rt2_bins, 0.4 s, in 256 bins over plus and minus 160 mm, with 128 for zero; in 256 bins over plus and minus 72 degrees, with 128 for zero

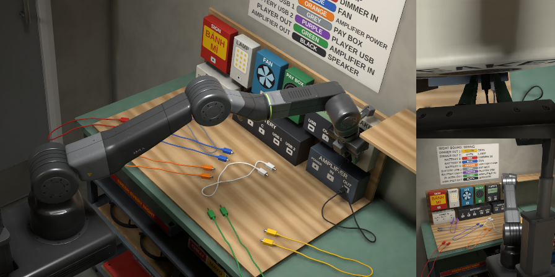R 837 -348 172, 44 1 -90, 2 -100 -1, 28. Base. Camera -457 -1137 1357, 53 58 -63, 77 -63 7

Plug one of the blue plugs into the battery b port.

0 91 145 145 128 127 121 190 128 128 128
